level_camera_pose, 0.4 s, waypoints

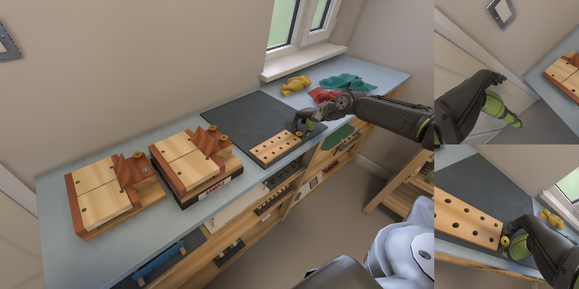R 317 491 583, -1 100 4, -47 -4 88, 19, tips 15 29 124, 24 62 126, 7 63 126, -10 40 59, -21 40 54. L -501 200 178, 1 100 0, 45 0 -89, 96, tips 15 12 123, 21 -106 124, 4 -106 125, -13 -107 122, -28 -104 102. Base. Camera 518, 0 69 73, 100 0 0
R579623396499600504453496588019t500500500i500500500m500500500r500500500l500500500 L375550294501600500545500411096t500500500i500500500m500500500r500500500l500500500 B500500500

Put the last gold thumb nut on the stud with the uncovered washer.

R576615394499600504451496587004t501510497i499494498m500494498r500501498l500501497 Lt500499500
